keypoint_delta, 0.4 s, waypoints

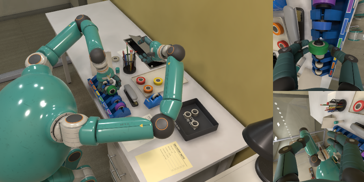R 24 672 1022, -57 39 72, 23 92 -32, 48, tips 0 -33 145, 12 32 146, -12 32 146. L -134 899 993, 19 98 11, -87 22 -45, 48, tips 0 33 145, 12 -33 147, -12 -32 146. Base. Camera 985, 0 68 74, 100 0 0

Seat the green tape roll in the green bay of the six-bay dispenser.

R500500500499496502501504499t500500500i500500500m500501500 L498521501514496506488502494t500486497i500512498m500509498 B500500500
